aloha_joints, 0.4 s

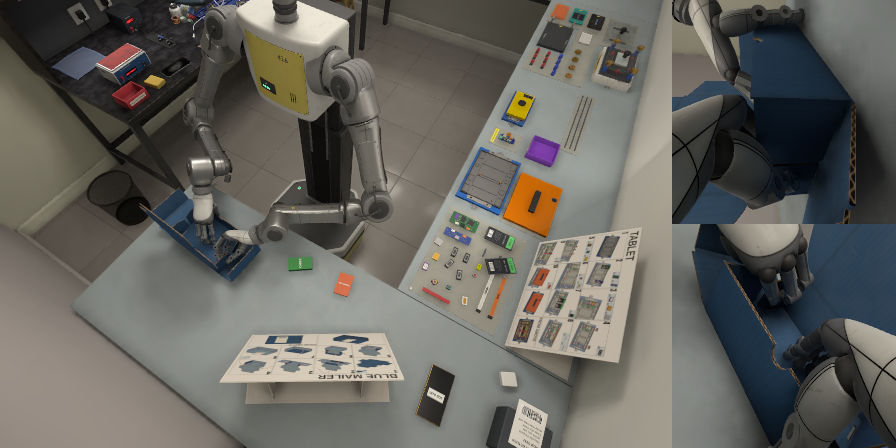R joints 20 27 -53 113 11 -66 33, 530 -44 14, 6 3 -100, 83 55 6, 104, tips 8 -13 132, 25 113 135, 6 112 135, -11 113 131. L joints 15 35 -49 108 16 -26 -37, 602 90 38, 77 -7 -63, -4 99 -16, 0, tips 17 -41 134, 25 -54 135, 7 -57 135, -12 -60 131. Torso joints 809. Base. Camera 754 657 1092, -40 -28 -87, -57 82 0
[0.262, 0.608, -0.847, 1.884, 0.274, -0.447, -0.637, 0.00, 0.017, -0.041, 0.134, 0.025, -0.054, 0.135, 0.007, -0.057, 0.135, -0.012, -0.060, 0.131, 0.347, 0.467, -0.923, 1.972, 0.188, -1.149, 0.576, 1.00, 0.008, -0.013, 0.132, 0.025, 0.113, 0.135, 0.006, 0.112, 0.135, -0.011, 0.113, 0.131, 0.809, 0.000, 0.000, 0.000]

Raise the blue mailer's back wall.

[0.149, 0.506, -0.773, 1.835, 0.084, -0.342, -0.707, 0.00, 0.016, -0.070, 0.121, 0.023, -0.046, 0.132, 0.006, -0.047, 0.130, -0.012, -0.053, 0.128, 0.345, 0.472, -0.928, 1.938, 0.213, -1.124, 0.560, 0.91, 0.009, -0.006, 0.134, 0.025, 0.113, 0.134, 0.006, 0.105, 0.137, -0.011, 0.114, 0.131, 0.808, 0.000, 0.000, 0.000]
